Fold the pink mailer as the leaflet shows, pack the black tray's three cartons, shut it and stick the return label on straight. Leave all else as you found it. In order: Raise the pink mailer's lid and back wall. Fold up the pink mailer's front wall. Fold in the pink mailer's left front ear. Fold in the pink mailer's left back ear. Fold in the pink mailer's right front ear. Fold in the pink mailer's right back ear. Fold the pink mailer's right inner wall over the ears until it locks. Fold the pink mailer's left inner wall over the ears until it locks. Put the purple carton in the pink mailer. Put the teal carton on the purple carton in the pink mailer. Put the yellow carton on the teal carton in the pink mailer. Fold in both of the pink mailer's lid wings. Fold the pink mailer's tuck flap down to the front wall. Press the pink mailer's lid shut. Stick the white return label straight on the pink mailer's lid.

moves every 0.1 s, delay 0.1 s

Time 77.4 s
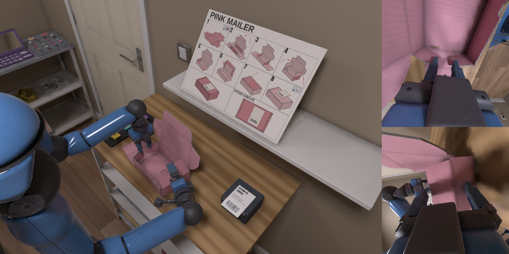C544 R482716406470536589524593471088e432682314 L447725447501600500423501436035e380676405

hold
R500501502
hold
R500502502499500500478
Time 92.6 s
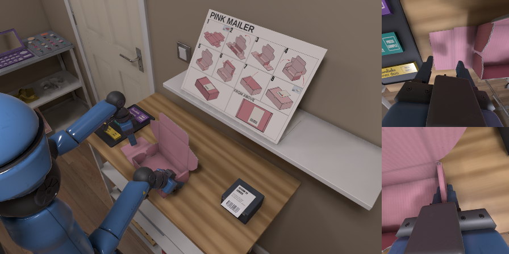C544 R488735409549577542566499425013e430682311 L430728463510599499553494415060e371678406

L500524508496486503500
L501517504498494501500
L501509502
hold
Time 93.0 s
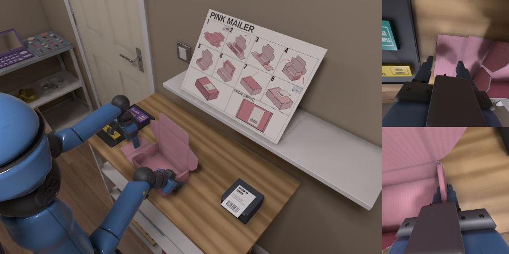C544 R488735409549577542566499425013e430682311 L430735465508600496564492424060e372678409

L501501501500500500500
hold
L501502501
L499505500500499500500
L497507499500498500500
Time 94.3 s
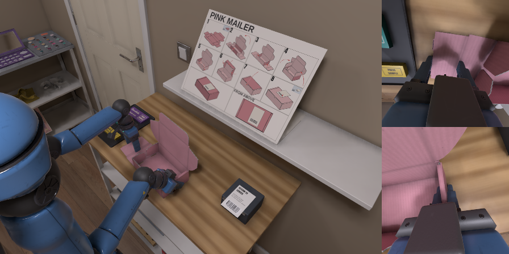C544 R488735409549577542566499425013e430682311 L431738463507600498566494425063e372678407

L505501496
L505500496
L505499496498500498507
L505498496
L505496496499500498500
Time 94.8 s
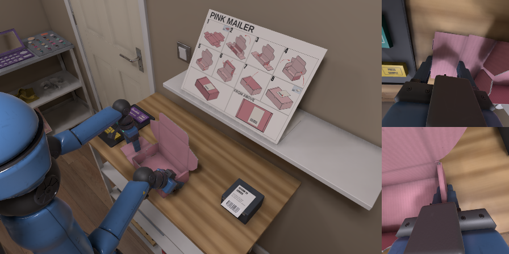C544 R488735409549577542566499425013e430682311 L431738463507600498566493425063e372678407

L506495496
L506494495499500498500
L507493495499500498500
L507492493499500498500
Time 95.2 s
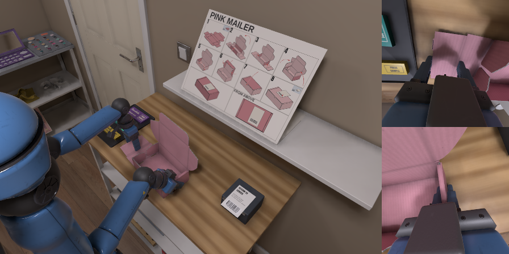C544 R488735409549577541566499425013e430682311 L431735463508600499566494425063e371678406

L508491493499500497500
L509491492499500497500
L510492490499500497500
L511493489499500497500
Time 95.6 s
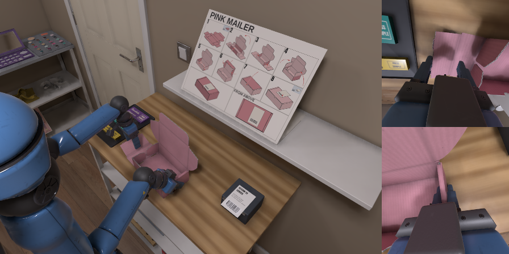C544 R488735409549577541566499425013e430682311 L432730461510600501566495425063e370679405

L511494489499500497500
L509495492500500497500
L509496493
L510500492501500499500
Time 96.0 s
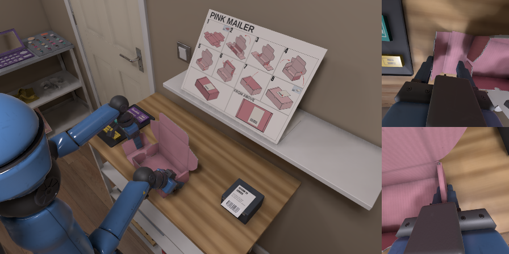C544 R488735409549577541566499424013e430682311 L436727457514599502566492425061e370679403

L510505491503500500500
L509509491504500502500
L507511494505500503490
L503508499505500504500
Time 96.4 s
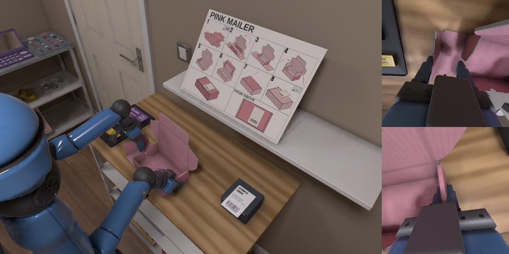C544 R488735409549577541566499425013e430682311 L439728454512599507566498425060e370680401

L498505503505500505500
L496504506505500505500
L496503507505499505500
L496503506505499505460
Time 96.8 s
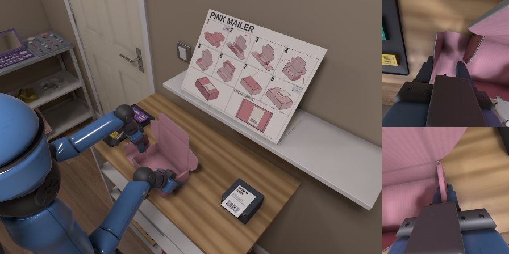C544 R488735409549577541566499425013e430682311 L438730455505599516566509425051e371679400

L496502506505500505460
L497502504503500503471
hold
hold
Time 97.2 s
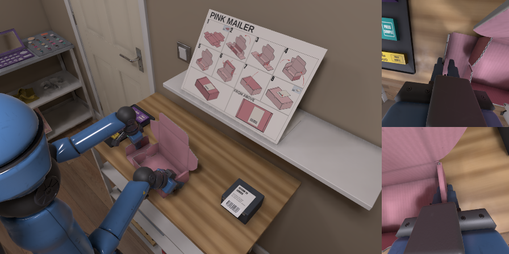C544 R488735409549577541566499425013e430682311 L437729457500597522565517426011e371679400

L501504501499500501489
hold
hold
hold
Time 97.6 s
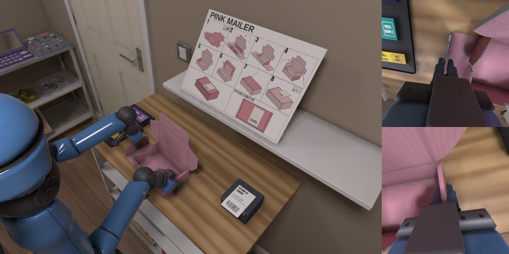C544 R488735409549577541566499425013e430682311 L436729457499598522565517426011e371679400

hold
hold
L500503501
L500499501501500499500
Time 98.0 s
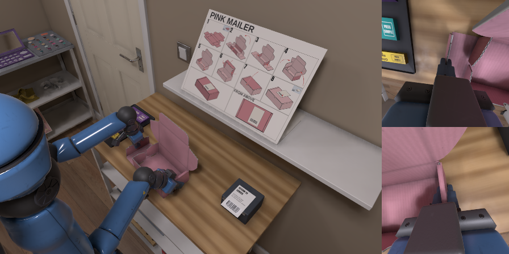C544 R488735409549577541566499425013e430682311 L437729457499598522565517426003e371679400

L501494501502500498500
L502490500503501497500
L503488499503501497500
L504487498503501496500
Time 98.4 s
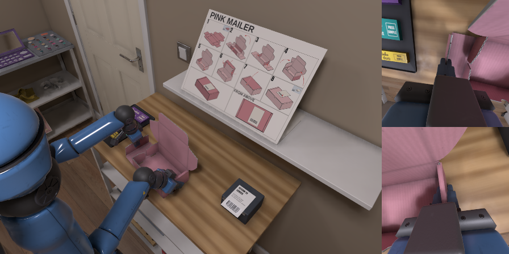C544 R488735409549576542566499425013e430682311 L437725456502597524565517426003e370680399

L506486497503501496500
L508485495504501496500
L509485492503501495500
L509487491500501492500
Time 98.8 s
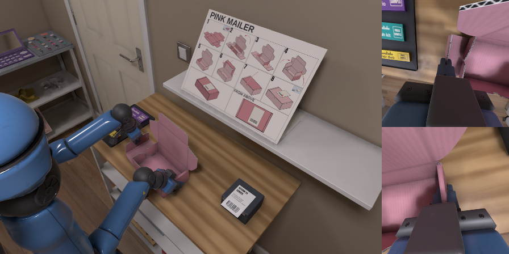C544 R488735409549576542566499425013e430682311 L439718454508595529565517426003e368680397

L510489491497501489500
L512492489498501490500
L514494487501501493500
L514497485502501494500
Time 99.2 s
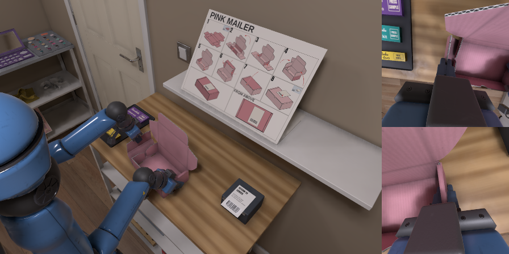C544 R488735409549576542566499425013e430682311 L443713449518594529566510426003e366681395

L514501486502502495500
L509504490501502496500
hold
R504508500
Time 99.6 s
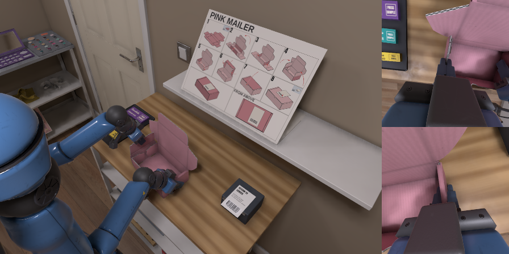C544 R488735409549576542566499425013e430682311 L447711446522592532566510426003e365681394

L501508499498501499500
hold
hold
L495509505496500500537
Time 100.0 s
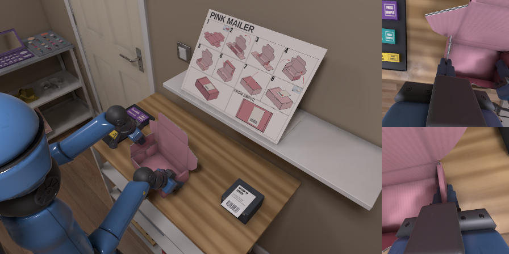C544 R488735409549576542566499425013e430682311 L447711446523592532566509425003e365681394

L489510511493500500540
L487510514491500500540
L488508513490500499540
L491505511491500496540
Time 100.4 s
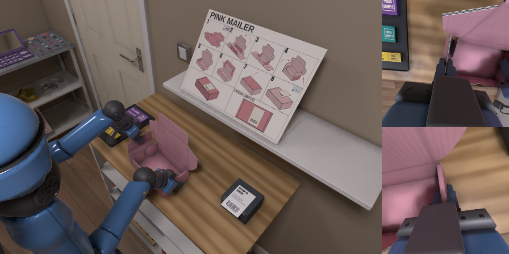C544 R488735409549577542566499425013e430682311 L442714451523595521566501425022e365681396

L495504509492500493540
L495508508489500490540
L495511507485500486540
L497514505481500483530
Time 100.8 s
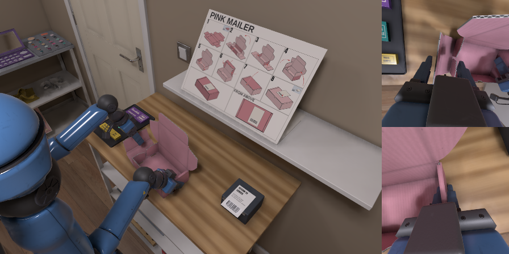C544 R488735409549577542566499425013e430682311 L439716454538592505564478427078e362681397

L501517501479500482500
L504517498480500483500
L506515496482500484500
L505511496486500488500
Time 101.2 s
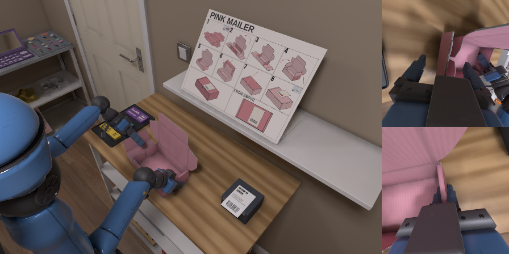C544 R488735409549577542566499425013e430682311 L440723453560577479553441439094e361681399

L503507498491500493500
L502503500496500497500
L502501501499500499500
hold
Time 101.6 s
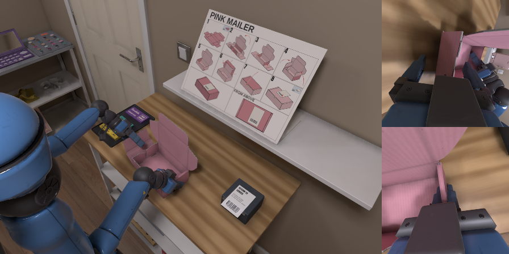C544 R488735409549577542566499425013e430682311 L440725452566570472549433445094e361681400

hold
hold
hold
L501502501
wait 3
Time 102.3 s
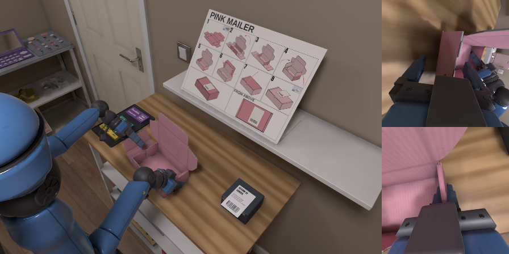C544 R488735409549577542566499425013e430682311 L440725452566570472549433444094e361681400

L509497493497499496500
L515492486494497492500
L512489489492498491500
L506487495492499491500
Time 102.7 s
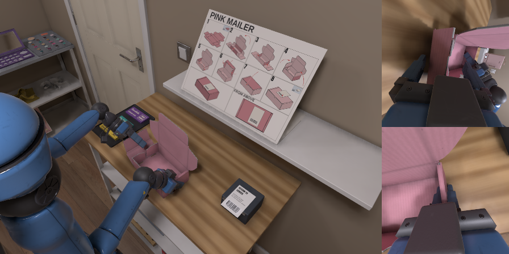C544 R488735409549577542566499425013e430682311 L444722448572562469543424451094e360681399

L505488496491500492500
L506490495491500492500
L508492494491500492500
L509495492491500492500
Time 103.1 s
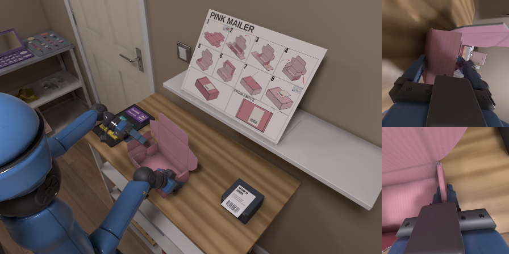C544 R488735409549577542566499425013e430682311 L447717446579548462534414462094e360681399

L509498493491500492500
L507500494491500493476
L505500497495500496500
L503501499498500498500
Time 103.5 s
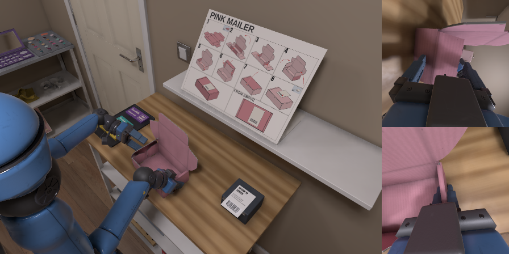C544 R488735409549577542566499425013e430682311 L449716443583536458525407472086e361681400

hold
L502501499
hold
L503502499500500501478
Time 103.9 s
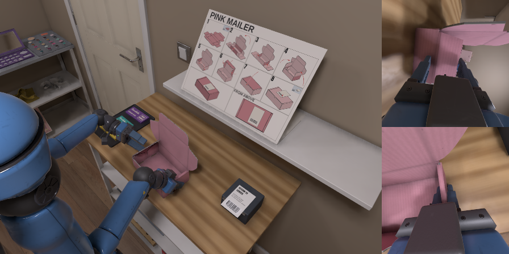C544 R488735409549577541565499424013e430682311 L449716443584535458525407472070e361681400

L501506500504500504500
L501510500508501507500
L503510499512501512500
L504506498516500515500
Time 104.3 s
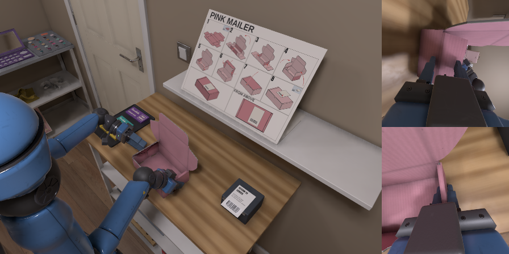C544 R488735409549577541565499424013e430682311 L449719443578549462535415461049e360681399

L504504497518500516500
L504503498519500517500
L505504499519499516500
L505505500519498515500
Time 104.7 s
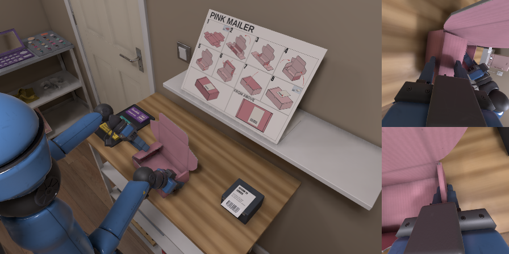C544 R488735409549577541565499424013e430682311 L450720442563575481553441439048e359681395

L504505501519498514500
L504505502519498512496
L504506503519498509500
L504507505519498507500
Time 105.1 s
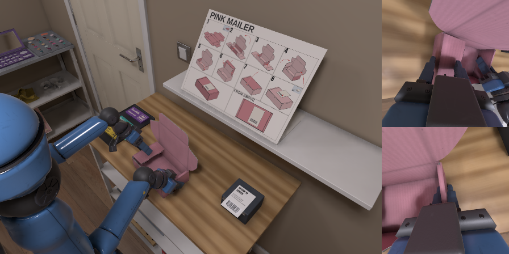C544 R488735409549577541565499424013e430682311 L451722442548587508563471428049e359682392

L504508505518498505500
L504508504517498503493
L504509505515499502500
L505512507514500500497
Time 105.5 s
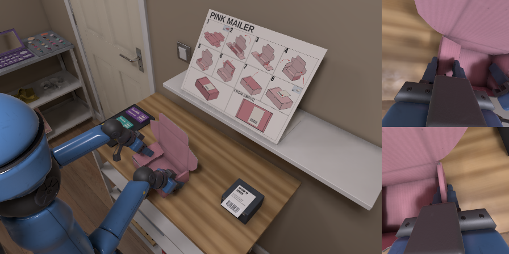C544 R488735409549577541565499424013e430682311 L453725444543585531566494425040e357682390

L505513508511500497500
L504514507508500495500
L504514505506499495500
L502513504505500496488
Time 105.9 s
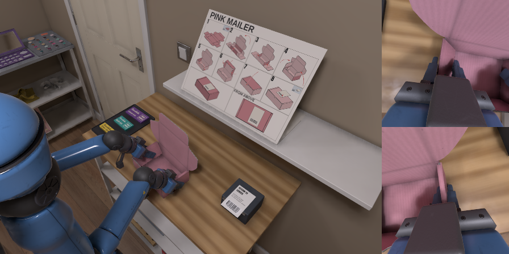C544 R488735409549577541565499424013e430682311 L454730446548577543566500425038e354682388

L500509505505500499500
L499507504504500502490
L498505504503499503490
L498504504
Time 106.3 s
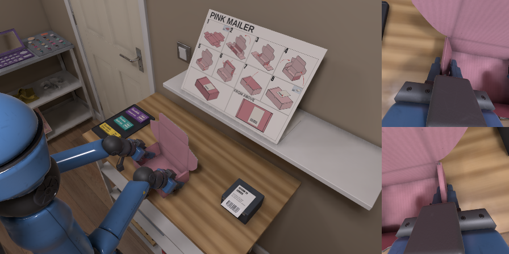C544 R488735409549577541565499424013e430682311 L453732448549574547566505425025e353682388

L499508504
L499513505500499501500
L500516505499499500495
L500518504498499500490
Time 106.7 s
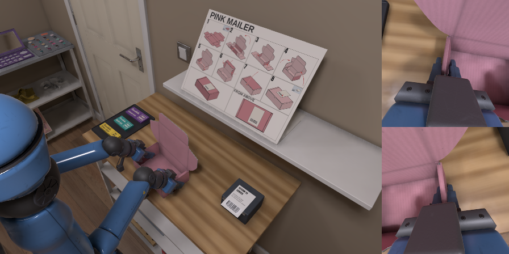C544 R488735409549577541565499424013e431682312 L453733448549574546566504425021e353682388

L500517504499499500490
L500515504501500501491
L500511503502500502492
L500507502504500503492
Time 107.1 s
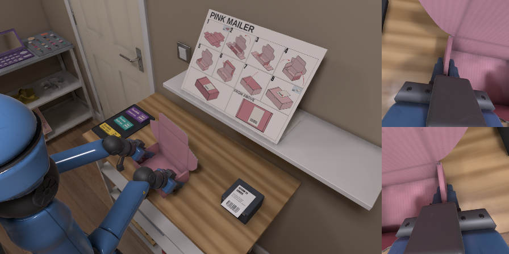C544 R488735409549577541565499424013e430682311 L453734449548575546566503425015e353682388

L501506502504500502493
L501507501504500501493
L502510501503500501500
L502514502501500500500
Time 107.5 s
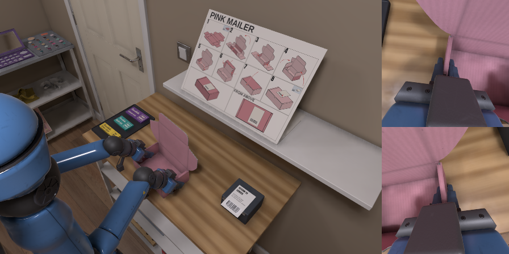C544 R488735409549577541565499424013e430682311 L453734449547575547566506425015e354682388

L503517502500499499500
L503520503500499498500
L503521503
L503521503501500499500
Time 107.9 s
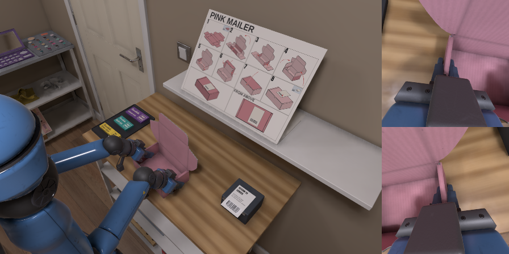C544 R488735409549577541565499424013e431682312 L453735449548575545566503425015e354682388

L502520503
hold
hold
hold
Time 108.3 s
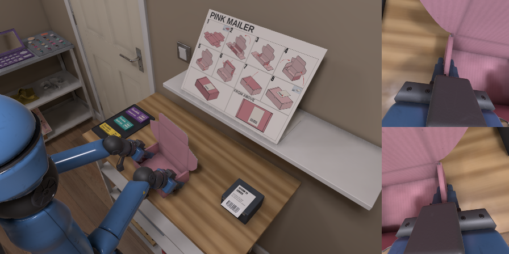C544 R488735409549577541565499424013e431682312 L453735449549575544565502424014e354682388

R503506501502500497523 L502515503501499499522
R502504501502500498500 L502510502501499498500
R502502502503500498500 L502505502501500498500
R502499502503499498500 L502500501500500497500
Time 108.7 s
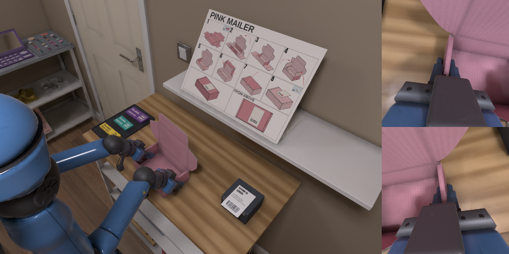C544 R488735409549577541565499424013e430682311 L453735448549576543565500424033e353682388

R500493500 L500492500501500498500
R498486496501499499500 L495484498501501500500
R493472491497497500500 L489469494501503504500
R489462486493494501520 L482460492500506508540
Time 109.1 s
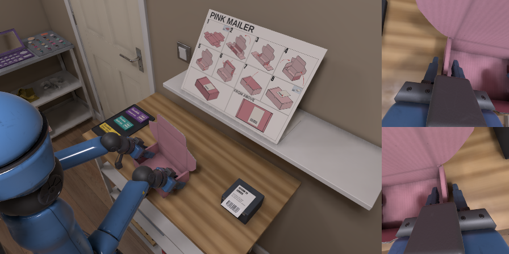C544 R487728408548577542567498426036e429682308 L451727447548577542564502423036e351682387

R490461484490490502500 L476463499500511511540
R494465483488485501500 L471472510500516514540
R499474485488479499500 L467485524502520514540
R503482488488475498500 L464496535503523514540
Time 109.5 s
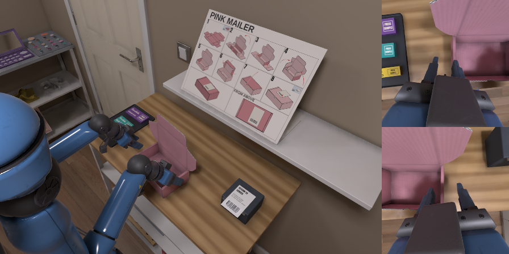C544 R483713400539584539582488444056e428682307 L438715451542585533543513411045e351682386

R505487489489473498500 L462502540504525514537
R505488488489472497500 L461503541504526514500
R505488487489471496500 L460503541504526514500
R506489487489471497500 L459503542505527514500
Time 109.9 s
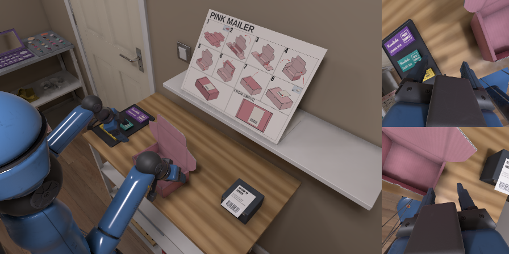C544 R486707395526589538597478487056e429682310 L421716469534591523502524403082e356682392

R506489488490473497500 L459503542505527514500
R505490489491475497500 L460503542504526514500
R504493491493482498500 L461502541504524513500
R503495495496489498500 L463501539504522512500
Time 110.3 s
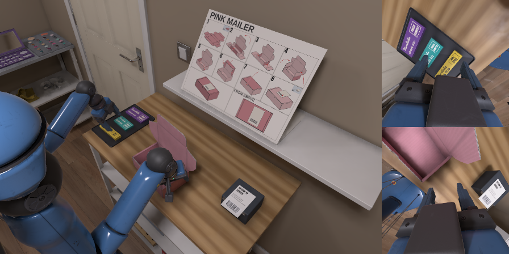C544 R488703390516593534594475525056e432682314 L404717487524596517460526412082e360680405

R501498497498494499500 L472501529504517510500
L482501518503511506500
L491500509501505503500
hold
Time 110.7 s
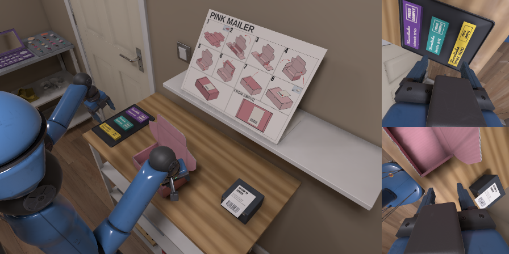C544 R488702389515593533592474530056e433682315 L395718497518597517442524423082e361678412

L500499500
hold
hold
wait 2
L499499499
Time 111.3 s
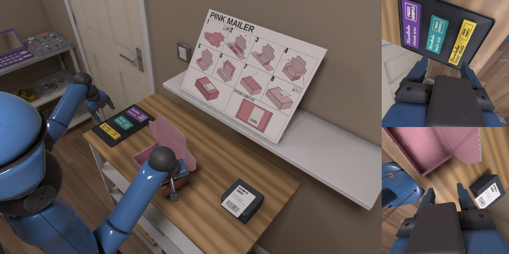C544 R488702389515593533592475530056e433682315 L395717497517597517442524422082e361678412

hold
hold
hold
B500501495
B501503482
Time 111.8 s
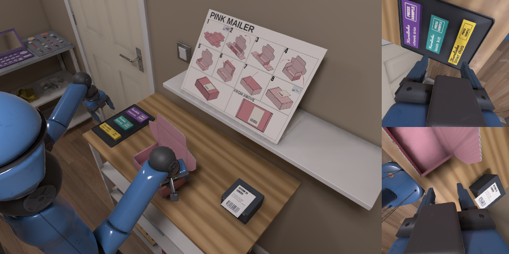C544 R488702389515593533592475530056e432682315 L395717496517597517442524422082e361678412

B501504469
B501504467
B501503478
hold
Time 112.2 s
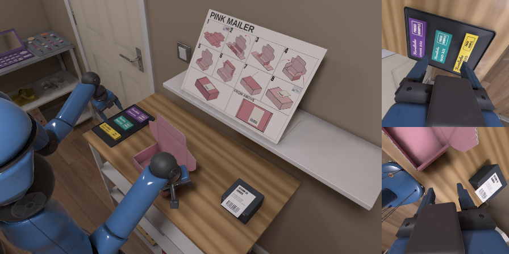C544 R491702381518593531594475522056e430682312 L408717496519597516435524428082e367678415

hold
hold
hold
hold
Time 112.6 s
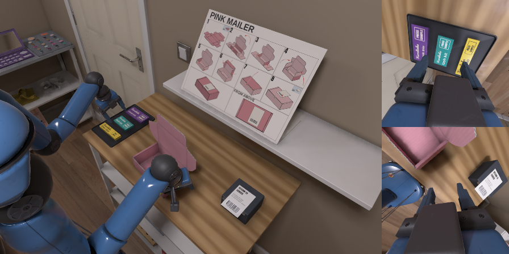C544 R492702381518593531594474521056e430682312 L408717496519597516435524428082e367678415

hold
L504502505502500498500
L509505512504500496500
L515509522506500494500
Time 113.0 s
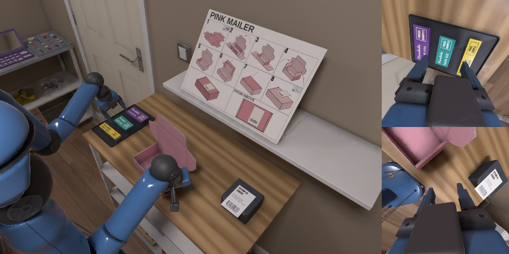C544 R492702381518593531594475521056e430682312 L410718498522596518436528429082e367678415

L522513529507500492500
L525515531506500493500
L526514529505500495500
L520510521
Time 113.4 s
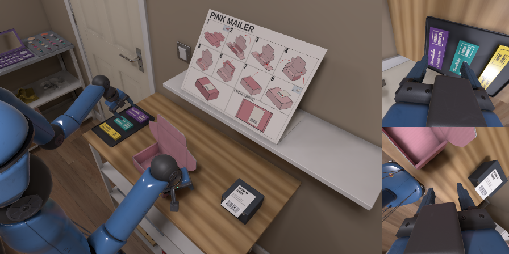C544 R492702381518593531594474521056e429682312 L421725511531591526439540432082e371675423

L513505512
L506502505
hold
hold
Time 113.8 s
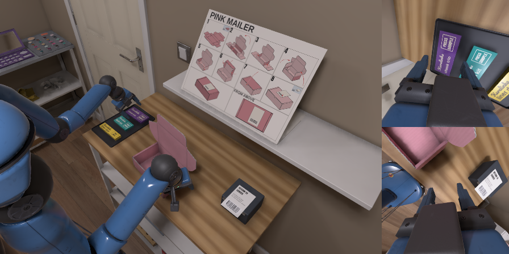C544 R492702381518593531594475521056e430682312 L424726515531591527439541432082e373674426

L500500500
L501501501499500501494
L502505503496500505500
L504511505492499509500
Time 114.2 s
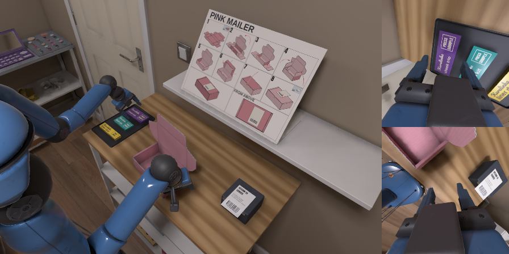C544 R492702381518593531594474521056e430682312 L424727515528593525438537431082e374673428

L506516506489499512500
L506519506488500514500
L503516504489500513500
L501511502491500510471
